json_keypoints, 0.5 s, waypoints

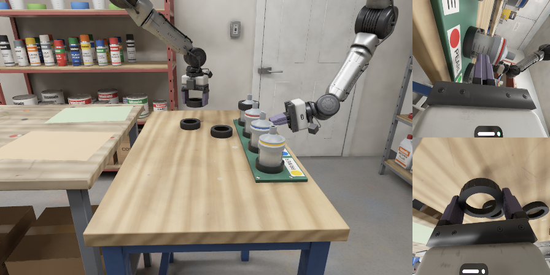R -210 -269 935, 0 0 -100, 40 92 0, 75. L 10 -5 920, 0 -97 -26, 0 -26 97, 0. Base. Camera 870 -251 1210, -93 2 -37, 2 100 0
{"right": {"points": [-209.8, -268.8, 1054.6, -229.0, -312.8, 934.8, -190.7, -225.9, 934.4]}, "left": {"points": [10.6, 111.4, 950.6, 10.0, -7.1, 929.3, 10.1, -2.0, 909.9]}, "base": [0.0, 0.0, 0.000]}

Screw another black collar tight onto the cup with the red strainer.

{"right": {"points": [-131.1, -197.4, 1113.2, -113.2, -238.9, 993.5, -148.4, -157.3, 992.9]}, "left": {"points": [10.9, 111.6, 950.7, 10.2, -6.9, 929.4, 10.3, -1.7, 909.8]}, "base": [-0.1, 0.0, 0.000]}
